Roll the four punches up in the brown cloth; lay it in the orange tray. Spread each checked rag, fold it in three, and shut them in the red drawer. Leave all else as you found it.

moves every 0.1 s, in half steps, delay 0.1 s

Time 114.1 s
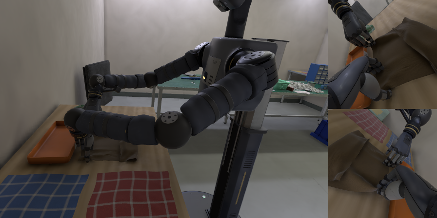C521 R430612453500600500507500400000t515538625i521551626m504549626r488547622l472549609e486566526 L436618412500600501524501403058t515490625i521417625m504416626r487416622l473416609e510557357

L498502504t500489500i500512500m500512500r500512500l500506500e496492502
L500502504t500492500i500506500m500506500r500505500l500505500
L500502504t500497500i500504500m500505500r500504500
R500500500 L500502504t500497500
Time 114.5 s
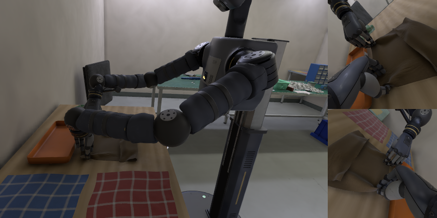C521 R430612453500600500507500400000t515538625i521551626m504549626r488547622l472549609e486566526 L435618413500600501524501403034t515478625i521430626m504428626r487429622l473426609e509556357

L498502506t501495499i500504499m500503499r500507500l500507500
L498502506t501489498i500507499m500504499r500507500l500507500
L500502506t501488497i500507499m500504499r500506500l500506500
L500500506t500493498r500503500l500503500
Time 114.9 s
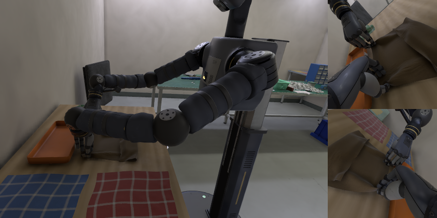C521 R430612453500600500507500400000t515538625i521551626m504549626r488547622l472549609e486566526 L435618414500600501524501403024t516472624i521435625m504432625r487435622l473433609e509557358

L498500506t500498500m500502500r500503500l500503500
L498500506t500503501r500503500l500503500
Li500499500
L500500502t500503501i500499501m500501501r500502500l500502500
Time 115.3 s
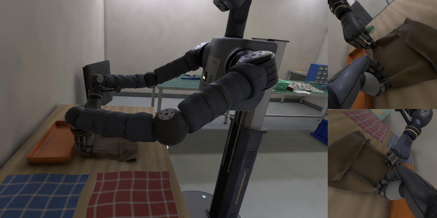C521 R430612453500600500507500400000t515538625i521551626m504549626r488547622l472549609e486566526 L435618415500600501524501403018t516469623i521438624m504435625r487439622l472437609e508557359

L500500502
hold
Lr500502500l500502500
Li500501500m500501500
hold
L500502502t500497500i500502500
L498502506502500500500t500492498i500504499m500502499
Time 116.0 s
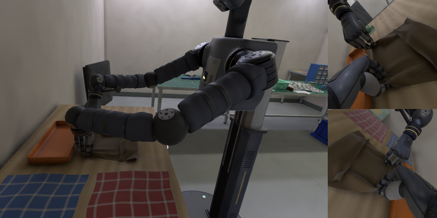C521 R430612453500600500507500400000t515538625i521551626m504549626r488547622l472549609e486566526 L435618416500600501524501403019t515472624i521439625m504436625r487442622l472440609e508557359

L498500508t501487497i500506498m500504499r500501500l500501500
L498500510t501487497i500506498m500504499
L498500510502500502500t501492498
Lt500495499i499503500m500502500r500502500l500502500
